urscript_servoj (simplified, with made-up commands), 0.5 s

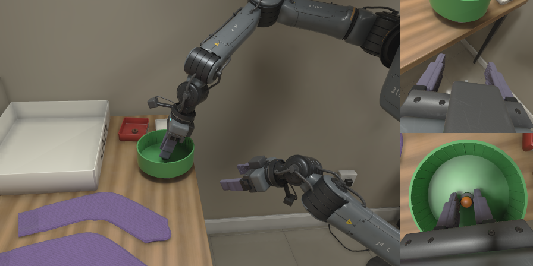R joints 101 29 -123 81 -53 -5 -31, 647 -232 59, 36 -4 -93, -11 -99 0, 28. L joints 13 12 -40 111 -30 -52 34, 471 -94 57, 55 -62 -57, -75 -67 0, 75. Torso joints 308. Base. Camera 716 547 649, -18 -81 -56, -98 18 5
right: servoj([1.7566, 0.5081, -2.1426, 1.4074, -0.9302, -0.0789, -0.5390])
right: rq_move(180)
left: servoj([0.2308, 0.2092, -0.7018, 1.9400, -0.5183, -0.9001, 0.5889])
left: rq_move(52)
set_torso([0.308])
set_base([0.000, 0.000, 0.0000])

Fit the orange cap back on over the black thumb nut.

right: servoj([1.7832, 0.5074, -2.1292, 1.4007, -0.9639, -0.0449, -0.5440])
left: rq_move(54)
set_base([0.000, 0.000, -0.0004])
